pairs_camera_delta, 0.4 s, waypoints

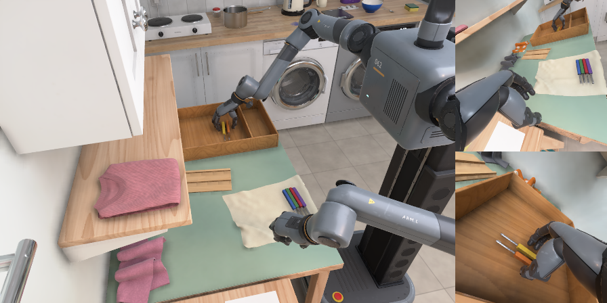R -8 -114 1461, 5 76 64, -100 9 -3, 48, tips 17 14 123, 26 79 125, 6 79 125, -15 79 121. L 172 228 836, 16 66 73, 78 37 -51, 40, tips 17 -19 123, 26 -75 125, 6 -75 125, -13 -40 67. Base. Camera 1699, -5 -77 -64

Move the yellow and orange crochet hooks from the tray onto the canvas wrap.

R: position x=-1 y=+5 z=+5 rotation rx=+0.1 ry=-0.1 rz=+0.2 grip=-1 thumb thumb_x=+0 thumb_y=+0 thumb_z=+0 index index_x=+0 index_y=+0 index_z=+0 ring ring_x=+0 ring_y=-1 ring_z=+0 | L: position x=+0 y=+0 z=+0 rotation rx=+0.1 ry=-0.1 rz=+0.0 grip=-1 thumb thumb_x=+0 thumb_y=+0 thumb_z=+0 index index_x=+0 index_y=+1 index_z=+0 middle middle_x=+0 middle_y=+1 middle_z=+0 ring ring_x=+0 ring_y=+0 ring_z=+0 | base forward=+0 left=+0 turn_left=+0.0
